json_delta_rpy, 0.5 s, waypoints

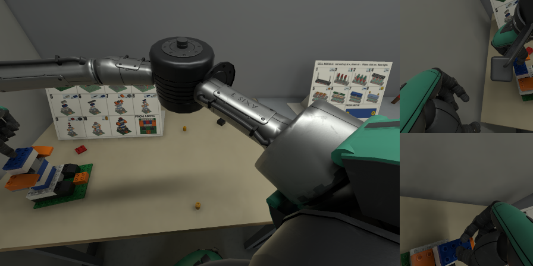R 551 190 181, 0 0 -100, 89 46 0, 0, tips 15 35 124, 16 57 125, 6 43 74, -10 40 66, -22 39 59. L 435 308 297, -1 -1 -100, -100 -8 1, 21, tips 15 -21 124, 15 -72 125, 7 -43 74, -10 -40 66, -22 -39 60. Base. Head -34 40. Camera 108 -48 488, 57 -43 -70, -56 -82 5

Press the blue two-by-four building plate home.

{"right": {"position": {"x": -2.7, "y": -4.4, "z": -4.6}, "rotation": {"roll": -0.3, "pitch": -0.4, "yaw": 0.0}, "thumb": {"thumb_x": 0.4, "thumb_y": 8.5, "thumb_z": -2.5}, "index": {"index_x": 1.2, "index_y": -7.8, "index_z": -3.1}, "middle": {"middle_x": 0.0, "middle_y": 0.0, "middle_z": -1.2}, "ring": {"ring_x": 0.1, "ring_y": 0.6, "ring_z": -2.2}, "little": {"little_x": 0.6, "little_y": 0.0, "little_z": -1.0}}, "left": {"position": {"x": -0.1, "y": -0.1, "z": 0.1}, "thumb": {"thumb_x": -0.1, "thumb_y": -0.1, "thumb_z": 0.0}, "index": {"index_x": -0.1, "index_y": 0.3, "index_z": 0.0}, "middle": {"middle_x": 0.0, "middle_y": -0.1, "middle_z": 0.2}, "ring": {"ring_x": 0.0, "ring_y": 0.0, "ring_z": -0.4}, "little": {"little_x": 0.2, "little_y": -0.1, "little_z": 0.0}}, "base": {"forward": -0.1, "left": 0.0, "turn_left": 0.0}, "head": {"pan": 0.1, "tilt": 0.0}}
